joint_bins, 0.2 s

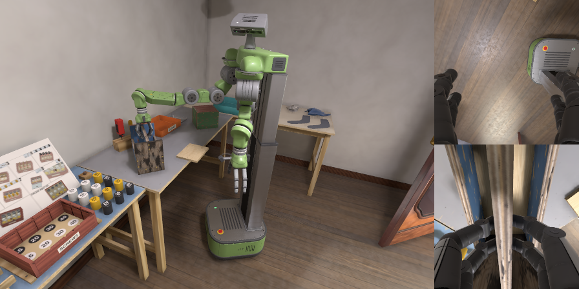R joints -11 37 42 20 146 125 -47, 640 -47 985, -6 16 -99, -96 -27 1, 11, tips 18 -16 145, 18 11 146, -18 10 146, -18 -16 146. L joints 72 -51 92 78 105 165 123, 174 474 1001, 0 0 -100, 0 -100 0, 126, tips 18 74 147, 18 -74 147, -18 -74 147, -18 74 147. Torso joints 765. Base. Camera 424 1271 1620, -16 -87 -47, -99 16 5

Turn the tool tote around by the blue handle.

131 122 151 123 115 148 114 0 128 128 128 128 128 128 128 128 128 128 128 128 129 127 128 129 129 128 127 255 128 128 128 128 128 128 128 128 128 128 128 128 128 128 128 128
